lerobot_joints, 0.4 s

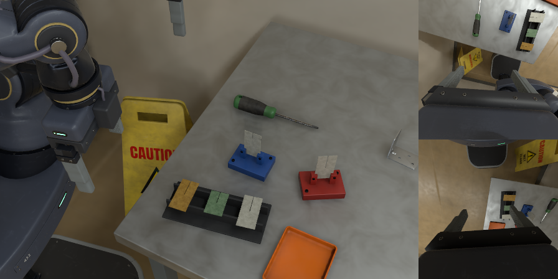R joints -51 21 -12 82 -11 89 38, 380 -18 1153, 2 2 -100, -4 100 1, 98. L joints -2 5 -2 80 -20 95 -2, 400 325 1167, 0 0 -100, 0 -100 0, 110. Torso joints 496. Camera 670 -367 1663, -22 61 -76, 96 29 -4
{"right_j1.pos": -50.8, "right_j2.pos": 20.6, "right_j3.pos": -12.1, "right_j4.pos": 82.5, "right_j5.pos": -11.2, "right_j6.pos": 88.7, "right_j7.pos": 37.8, "right_grip.pos": 89, "left_j1.pos": -2.4, "left_j2.pos": 4.6, "left_j3.pos": -2.2, "left_j4.pos": 80.2, "left_j5.pos": -19.9, "left_j6.pos": 95.0, "left_j7.pos": -1.5, "left_grip.pos": 100, "t1.pos": 496.0}

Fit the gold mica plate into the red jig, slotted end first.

{"right_j1.pos": -47.8, "right_j2.pos": 18.4, "right_j3.pos": -9.6, "right_j4.pos": 89.6, "right_j5.pos": -10.9, "right_j6.pos": 75.6, "right_j7.pos": 24.9, "right_grip.pos": 51, "left_j1.pos": -2.4, "left_j2.pos": 4.6, "left_j3.pos": -2.2, "left_j4.pos": 80.2, "left_j5.pos": -19.9, "left_j6.pos": 95.0, "left_j7.pos": -1.5, "left_grip.pos": 100, "t1.pos": 496.0}
